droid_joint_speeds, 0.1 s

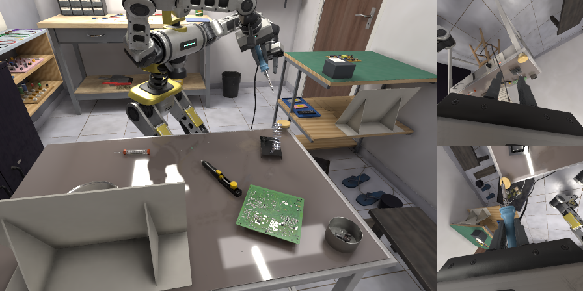R joints 141 30 -127 91 -33 58 94, 477 -66 1005, 18 47 -86, -76 -49 -43, 19. L joints 128 68 -125 119 -61 42 118, 437 169 893, 33 -63 -71, 90 -2 44, 32. Torso joints 241. Base. Camera 799 -901 1242, -41 71 -57, 85 52 3

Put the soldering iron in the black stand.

[-0.05, -0.07, -0.06, -0.12, -0.37, -0.26, 1.14, 1.00, 0.00, -0.01, 0.00, 0.00, -0.01, 0.00, 0.01, 0.71, 0.001, 0.000, 0.000, 0.00]
